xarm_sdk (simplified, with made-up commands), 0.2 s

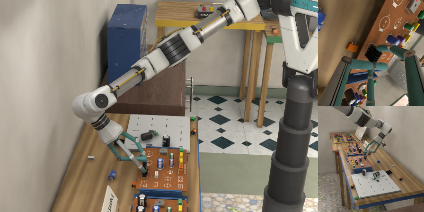R 552 -253 56, -42 46 -78, -51 59 62, 42, tips 0 35 175, 22 8 202, -21 11 202. Base. Camera 1498 844 1033, -61 -65 -45, -74 67 2
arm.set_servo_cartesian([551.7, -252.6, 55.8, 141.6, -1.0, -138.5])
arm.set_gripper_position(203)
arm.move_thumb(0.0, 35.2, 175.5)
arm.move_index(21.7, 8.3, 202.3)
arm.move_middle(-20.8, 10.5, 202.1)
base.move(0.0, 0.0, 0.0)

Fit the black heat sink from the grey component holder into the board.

arm.set_servo_cartesian([547.5, -250.5, 58.8, 141.7, -1.1, -138.5])
arm.set_gripper_position(125)
arm.move_thumb(0.0, 35.4, 175.3)
arm.move_index(3.5, 4.9, 197.8)
arm.move_middle(-3.1, 3.9, 197.4)
base.move(0.1, 0.0, 0.0)
